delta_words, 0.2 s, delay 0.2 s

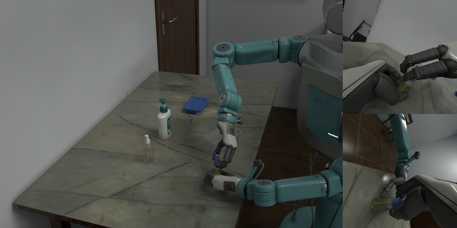R 133 781 1126, -48 86 -17, 26 -4 -96, 36, tips 15 21 125, 22 72 126, 4 73 125. L 130 828 1119, -12 31 94, 99 0 13, 23, tips 15 -28 124, 22 -66 125, 4 -66 124. Camera 866, -2 46 89, 100 4 0

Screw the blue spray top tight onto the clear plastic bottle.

R left 3 up 1 tipaway 6 ccw 6 tipright 14t500499500i500500500m500500500 L right 0 close 15t502477492i499517495m500507498
